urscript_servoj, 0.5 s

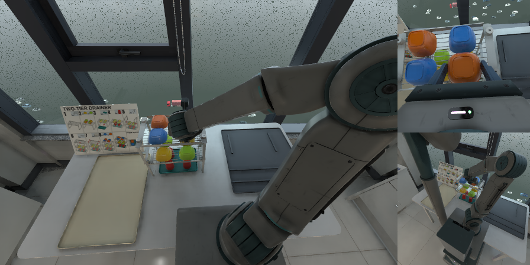R joints 58 20 104 138 101 -44 102, 433 179 317, 62 2 -78, 2 -100 -2, 81. Torso joints 531. Base. Camera 2 146 790, 66 -4 -75, -6 -100 0
servoj([1.0070, 0.3473, 1.8231, 2.4130, 1.7638, -0.7608, 1.7810])
rq_move(68)
set_torso([0.531])
set_base([0.000, 0.000, 0.0000])

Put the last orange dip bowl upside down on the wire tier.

servoj([0.8958, 0.2937, 1.6682, 2.4341, 1.6953, -0.6822, 1.8652])
rq_move(72)
